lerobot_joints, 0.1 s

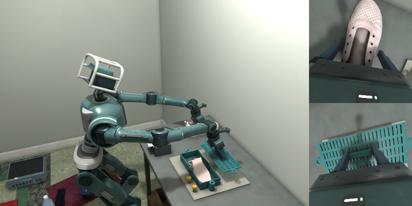R joints 95 26 -103 50 -84 64 11, 696 -242 106, 36 6 -93, 21 -98 2, 69. L joints 77 10 -72 45 -126 77 49, 691 140 46, 36 9 -93, 26 -97 1, 110. Torso joints 305. Base. Camera 205 -1525 1133, 8 88 -46, 99 -11 -4
{"right_j1.pos": 95.4, "right_j2.pos": 26.4, "right_j3.pos": -103.4, "right_j4.pos": 49.6, "right_j5.pos": -84.4, "right_j6.pos": 63.9, "right_j7.pos": 11.2, "right_grip.pos": 63, "left_j1.pos": 77.0, "left_j2.pos": 10.3, "left_j3.pos": -71.7, "left_j4.pos": 44.9, "left_j5.pos": -126.0, "left_j6.pos": 76.9, "left_j7.pos": 49.1, "left_grip.pos": 100, "t1.pos": 305.4, "forward.pos": 0.0, "left.pos": 0.0, "turn_left.pos": 0.0}

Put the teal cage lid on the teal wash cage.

{"right_j1.pos": 100.3, "right_j2.pos": 35.6, "right_j3.pos": -104.4, "right_j4.pos": 65.9, "right_j5.pos": -86.6, "right_j6.pos": 65.7, "right_j7.pos": 18.3, "right_grip.pos": 54, "left_j1.pos": 77.4, "left_j2.pos": 10.7, "left_j3.pos": -71.6, "left_j4.pos": 45.9, "left_j5.pos": -125.8, "left_j6.pos": 77.7, "left_j7.pos": 49.4, "left_grip.pos": 100, "t1.pos": 305.4, "forward.pos": 0.0, "left.pos": -0.1, "turn_left.pos": 0.0}
